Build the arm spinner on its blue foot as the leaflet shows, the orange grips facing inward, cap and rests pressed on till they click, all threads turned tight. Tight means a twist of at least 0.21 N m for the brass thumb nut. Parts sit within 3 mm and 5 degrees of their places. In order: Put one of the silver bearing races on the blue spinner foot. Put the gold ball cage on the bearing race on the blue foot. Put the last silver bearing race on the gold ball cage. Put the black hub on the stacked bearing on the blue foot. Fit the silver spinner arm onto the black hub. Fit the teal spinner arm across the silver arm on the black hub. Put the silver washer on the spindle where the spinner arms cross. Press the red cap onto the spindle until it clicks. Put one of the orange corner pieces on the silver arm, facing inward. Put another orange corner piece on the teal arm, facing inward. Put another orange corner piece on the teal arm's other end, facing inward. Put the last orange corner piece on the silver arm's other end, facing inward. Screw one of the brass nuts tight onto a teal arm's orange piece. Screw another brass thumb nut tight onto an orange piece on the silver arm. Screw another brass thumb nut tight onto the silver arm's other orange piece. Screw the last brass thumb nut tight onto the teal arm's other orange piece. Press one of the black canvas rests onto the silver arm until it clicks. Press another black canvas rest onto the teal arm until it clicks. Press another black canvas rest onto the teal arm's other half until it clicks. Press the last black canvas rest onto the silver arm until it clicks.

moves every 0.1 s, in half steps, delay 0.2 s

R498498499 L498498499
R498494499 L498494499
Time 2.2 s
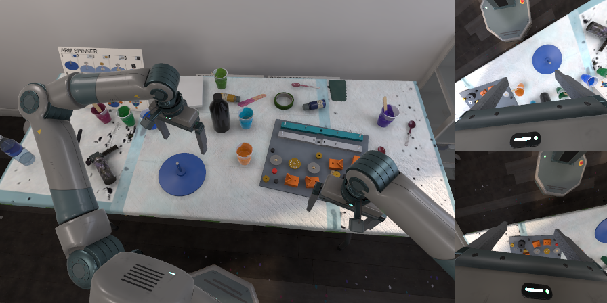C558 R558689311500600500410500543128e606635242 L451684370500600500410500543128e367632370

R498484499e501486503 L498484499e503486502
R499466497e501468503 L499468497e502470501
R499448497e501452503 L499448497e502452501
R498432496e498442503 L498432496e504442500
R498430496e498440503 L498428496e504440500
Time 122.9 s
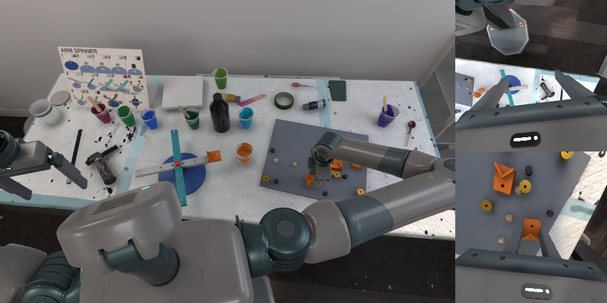C558 R565758372500600500499500400041e620655318 L380653319500600500402500481128e305605285

R403362496500536500500
R369388497498548499500e467478594 Le500500500
R342422499497554501500e445474640
R326452499497558501500e421468669
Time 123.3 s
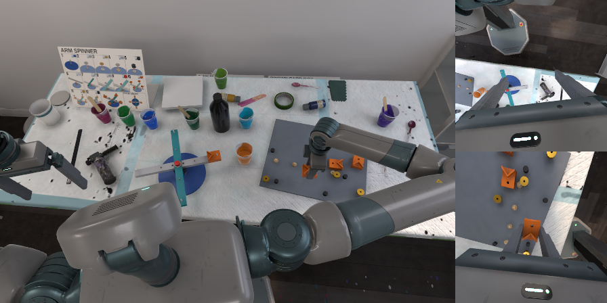C558 R553738372500600501483501401041e619653321 L380653319500600500402500481128e305605285

R318476501497558501500e397474685
R314488496500558500500e380478687
R313494494500560500500e362486681
R312498484501560503500e343490670
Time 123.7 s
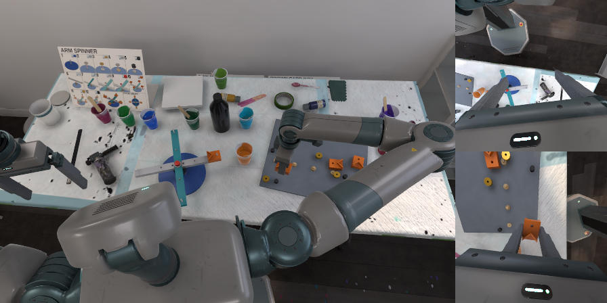C558 R526732373501600500454500411041e605649348 L380653319500600500402500481128e305606285

R313500475501560503500
R314498464501560503500
R316500454501560503500e304508626
R318500446499560502500
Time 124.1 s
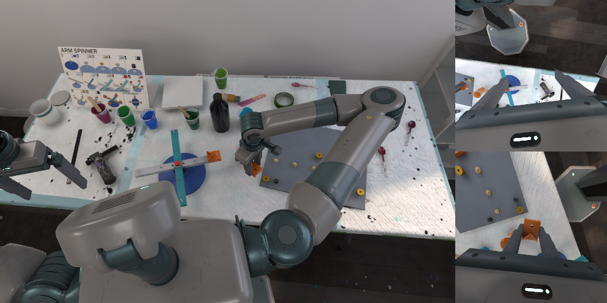C558 R498732370501600500429501430041e580648374 L380653319500600500402500481128e305605285

R320498442499560502500
R322498439499558502500
R325500438501556503500
R336506440501548503500
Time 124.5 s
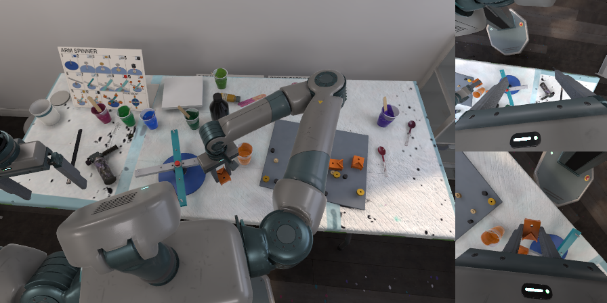C558 R470732362501600500410501456041e547649390 L380653319500600500402500481128e305606284

R351512446501536503500
R373522455501524503500e354528507
R399530463e386530500
R427534473e419532496
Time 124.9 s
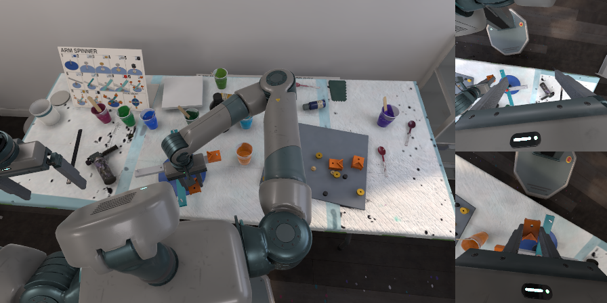C558 R445734354501600500403501477041e518654394 L380653319500600500402500481128e305605284

R456536483e449528495
R477528491e476526497
R493518496e489512498
R499508497e498510499
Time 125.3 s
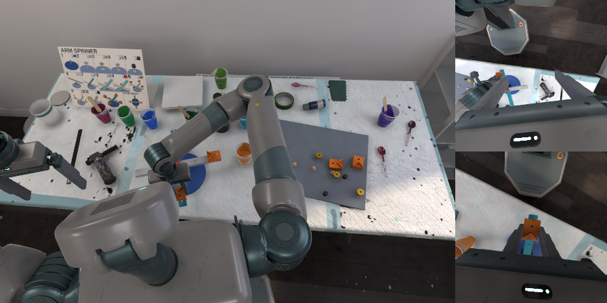C558 R436739350500600500402500479041e507658393 L380653319500600500402500481128e306605285

Re500502500
hold
hold
hold
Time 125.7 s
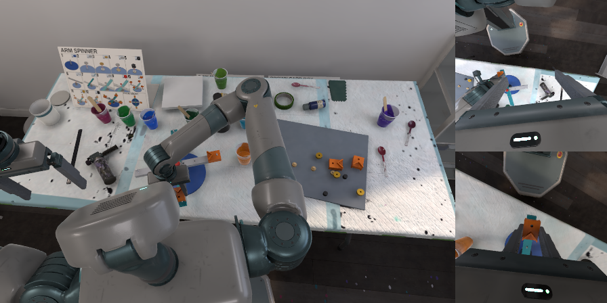C558 R436740350500600500402500479041e507659393 L380653319500600500402500481128e306605284

hold
R504498498
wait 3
R503500499500502500500
R505502499
R508506498
R508510498
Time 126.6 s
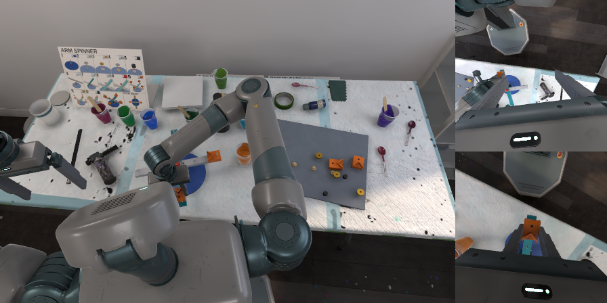C558 R436741350500600500402500479041e507659393 L380653319500600500402500481128e305606284

R505512499
R504514498
R504514498
R502514497
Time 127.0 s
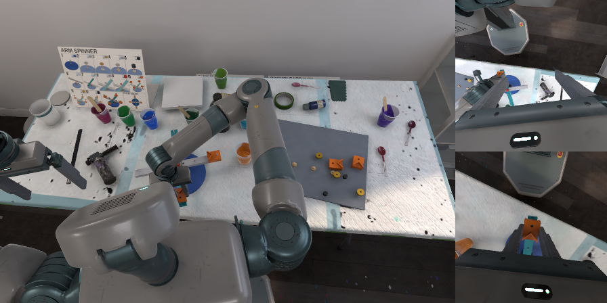C558 R436742350500600500402500480041e508660393 L380653319500600500402500481128e305606284

R503514499
R503514499
R503514499
R501514498
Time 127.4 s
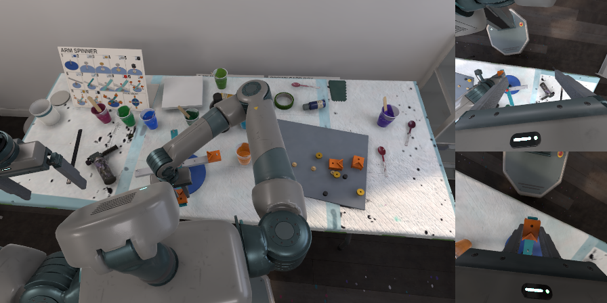C558 R436745350500600500402500480041e508662393 L380653319500600500402500481128e305606284

R501514498
R501512498
R501510498
hold
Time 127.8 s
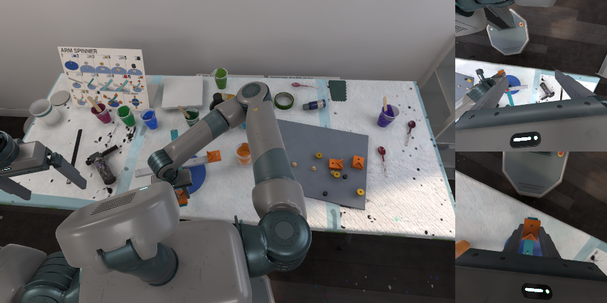C558 R436747350500600500402500480041e507663393 L380653319500600500402500481128e305606284

hold
R503500499
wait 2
R503498499500500500513
hold
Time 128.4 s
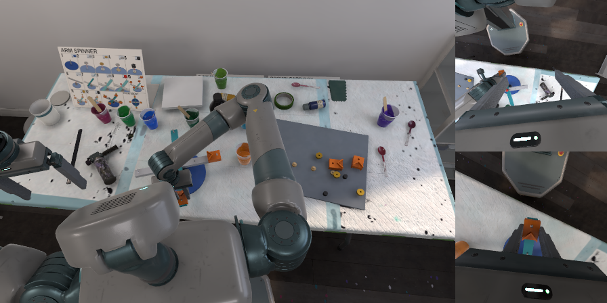C558 R436748350500600500402500480041e507665393 L380653319500600500402500481128e305606284

hold
hold
R501494498
R502484497
R505466499
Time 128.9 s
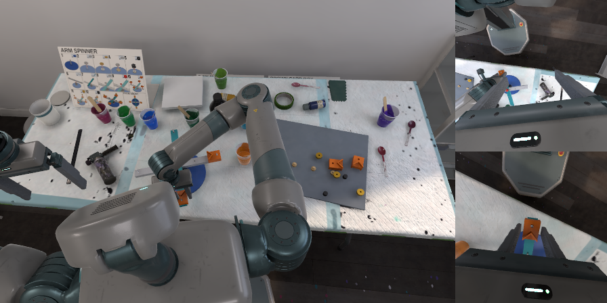C558 R436748350500600500402500480054e508664393 L380653319500600500402500481128e305606284

R515444502
R535426507
R577424515500502500500
R619432527500504500500e634442501 Le497502501
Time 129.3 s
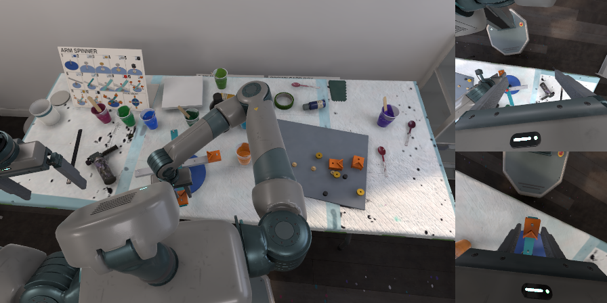C558 R437743350500600500402500480054e510660393 L380653319500600500402500481128e305606284

R653452540500508500500e677454491
R669470549500512500500e703468476
R672486555498514499500e711482458
R671494560498516499500e711488439
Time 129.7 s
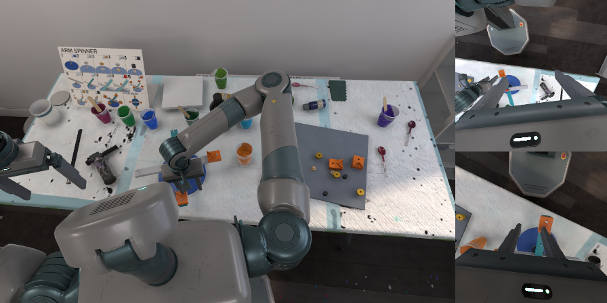C558 R454733355500600500402500482054e533652393 L380653319500600500402500481128e305605284

R672498563499516497500e708488424
R674498559501518498500e703490404
R677498551501518498500e696490389
R679500543501518498500
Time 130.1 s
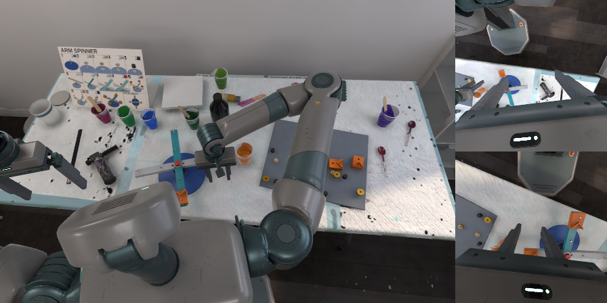C558 R480732365500600500400499490054e566650382 L380653319500600500402500481128e305605284

R681498533501518498500
R682498527501518498500
R683498518501518498500
R684498516501518498500
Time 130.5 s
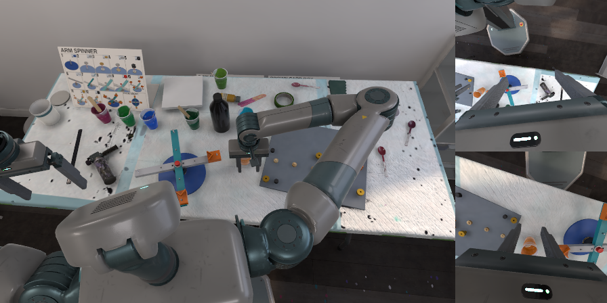C558 R508732372499600500400499500054e595650362 L380653319500600500402500481128e305605284

R683498518501518498500
R681498524501516498500
R680500530501516498500
R680500534499516497500
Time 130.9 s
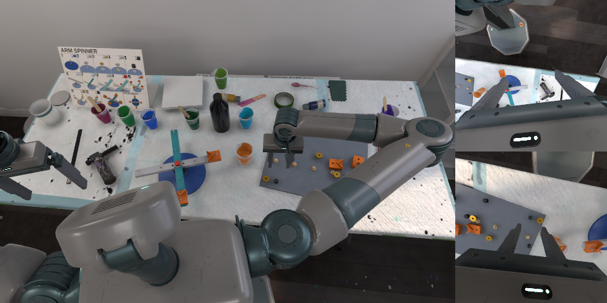C558 R536732375499600500400499509054e613651335 L380653319500600500402500481128e305605284

R680500537499518497500
R679498539501518498500
R678498541501518498500e520508428
R678500541501518498500e514508445
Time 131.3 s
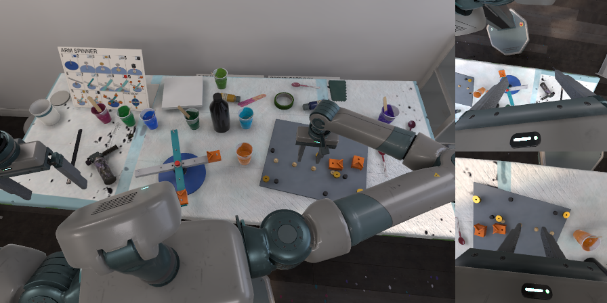C558 R564732381499600500402499518054e621652317 L380653319500600500402500481128e305605284

R676508540501518498500e508508463
R672522539501516498500e504506481
R660548537501514498500
R639572532502512497500
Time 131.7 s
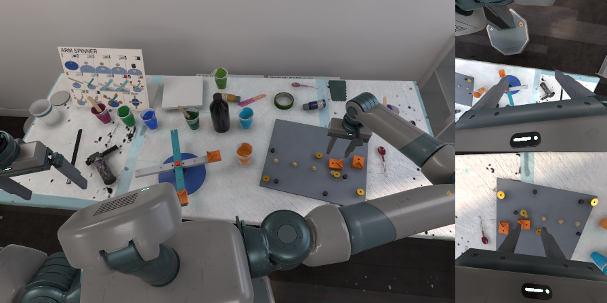C558 R591733388499600499404499527054e623653309 L380653319500600500402500481128e305606284

R606594526
R576604517502506497500
R544600512
R522588506
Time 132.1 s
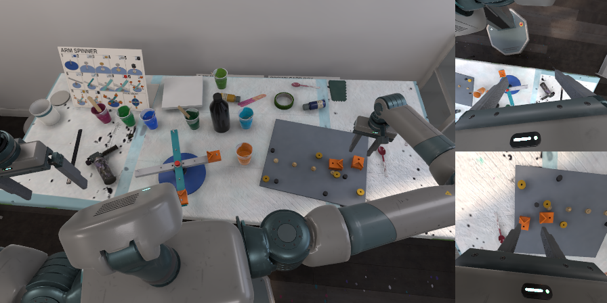C558 R612744393499600499406499533054e622654312 L381653319500600500402500481128e305606284

R508566502
R502546501
R500526500
hold
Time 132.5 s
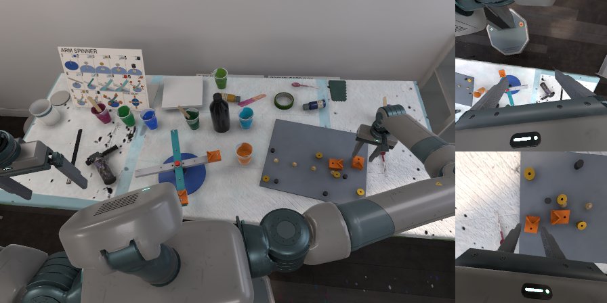C558 R616758394499600500406500534054e621656317 L380653319500600500402500481128e305606284

hold
hold
hold
hold
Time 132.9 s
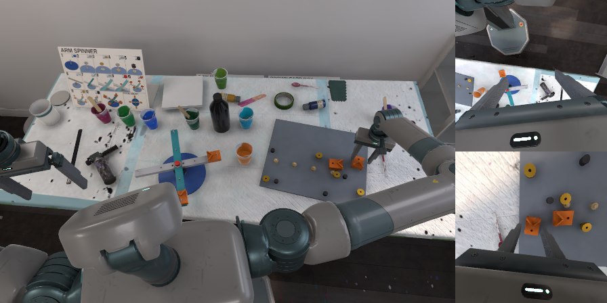C558 R617760394500600500406500534054e621656317 L380653319500600500402500481128e305606284

hold
R497496498
R494496499
hold
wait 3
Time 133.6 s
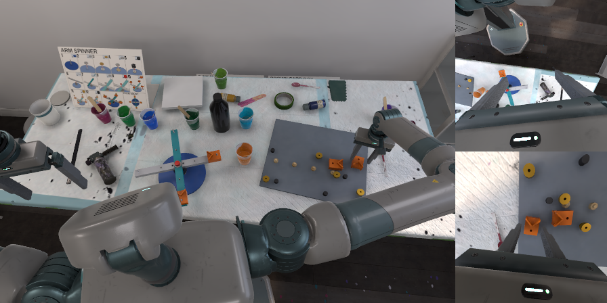C558 R616760394500600500406500534054e621656317 L380653319500600500402500481128e305606284

R497514498
R497530498500502500500
R497540498
R497538498
hold
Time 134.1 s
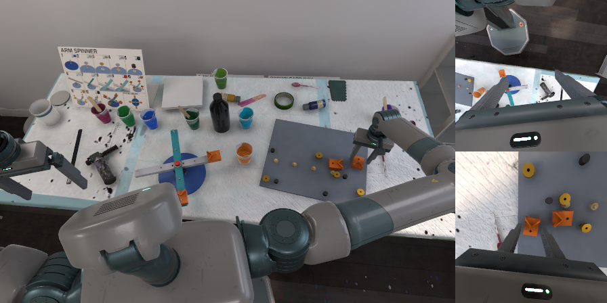C558 R616762394500600500406500534054e620656318 L380653319500600500402500481128e305606284

R499512497
hold
hold
hold
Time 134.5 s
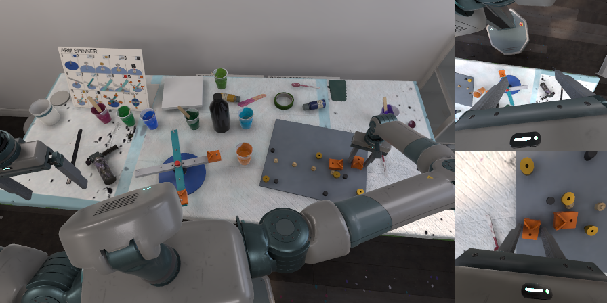C558 R616767394500600500406500535054e620657320 L380653319500600500402500481128e305606284

hold
R498498499500500500460
R498498499500500500460
R497498498500500500460
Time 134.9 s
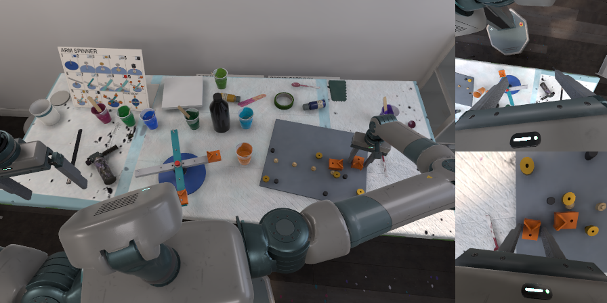C558 R616767394500600500406500535050e620657320 L380653319500600500402500481128e305606284

hold
R499496497
R499486497
R499470497
R497440498
R494412499
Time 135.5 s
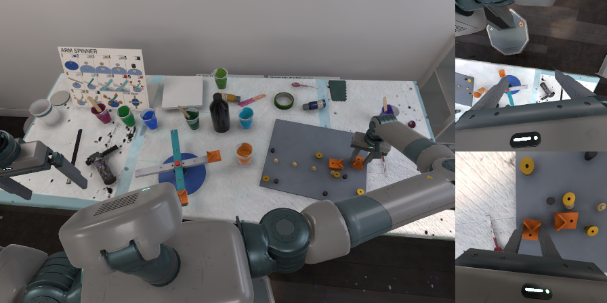C558 R616766394500600500406500535041e620657320 L380653319500600500402500481128e305606284

R478380501500498500500
R459360506
R427358510498494499500
R394370514498490499500
